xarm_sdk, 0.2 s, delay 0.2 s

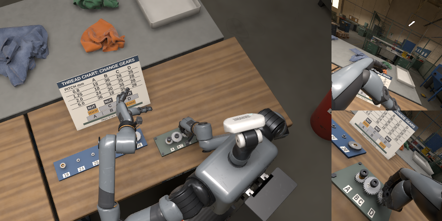R 378 -106 925, 0 1 -100, 98 -18 -1, 14, tips 13 31 123, 25 59 124, 6 63 125, -13 41 58. L 486 86 1363, 15 -88 -45, -99 -15 -4, 96, tips 17 13 122, 29 -106 123, 6 -107 125, -18 -107 121. Base. Camera -65 464 2581, 32 -31 -89, -69 -72 0
right.set_servo_cartesian([378.0, -105.5, 924.7, -179.6, -0.6, 79.6])
right.set_gripper_position(125)
right.move_thumb(13.1, 30.6, 122.9)
right.move_index(24.6, 59.5, 124.4)
right.move_middle(5.6, 63.1, 124.6)
right.move_ring(-13.4, 41.4, 58.3)
left.set_servo_cartesian([486.2, 85.6, 1363.0, -174.5, -62.9, -86.4])
left.set_gripper_position(850)
left.move_thumb(16.8, 12.6, 122.0)
left.move_index(29.1, -105.9, 123.5)
left.move_middle(5.6, -106.9, 124.6)
left.move_ring(-18.0, -107.0, 121.0)
base.move(0.0, 0.0, 0.0)

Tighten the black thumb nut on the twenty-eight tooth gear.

right.set_servo_cartesian([377.6, -109.1, 924.6, -179.6, 0.1, 61.3])
right.set_gripper_position(0)
right.move_thumb(21.7, 57.7, 112.9)
right.move_index(23.6, 47.4, 119.3)
right.move_middle(5.6, 48.2, 117.6)
right.move_ring(-13.4, 42.4, 56.3)
left.set_servo_cartesian([485.5, 84.2, 1363.2, -174.4, -62.8, -86.5])
